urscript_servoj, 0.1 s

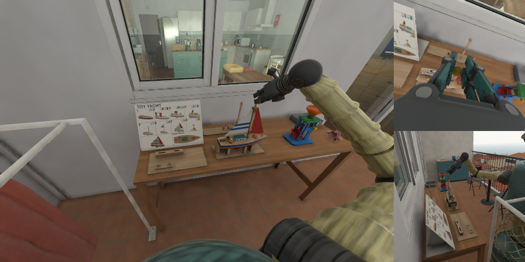R joints 151 102 67 130 71 89 40, 547 -584 364, 73 -20 -65, -26 -96 0, 20. Torso joints 526. Camera 128 -39 620, 72 -35 -60, -43 -90 0
servoj([2.6332, 1.7859, 1.1675, 2.2759, 1.2319, 1.5534, 0.6957])
rq_move(210)
set_torso([0.526])

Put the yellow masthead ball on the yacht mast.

servoj([2.6255, 1.7775, 1.1490, 2.2472, 1.2239, 1.5099, 0.6708])
rq_move(255)
